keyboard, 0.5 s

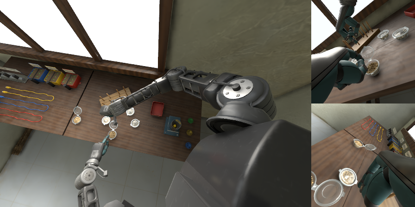R -317 767 209, -6 100 2, -98 -6 18, 0, tips 21 44 80, 18 47 124, 6 44 74, -10 40 66. L -326 801 10, -2 97 24, 3 25 -97, 0, tips 33 -78 95, 29 -110 121, 6 -40 64, -10 -38 59. Base. Camera 860, 0 93 36, 100 0 0

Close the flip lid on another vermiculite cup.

R> d5 r1 w2 k1 q1 l2 L> d6 s4
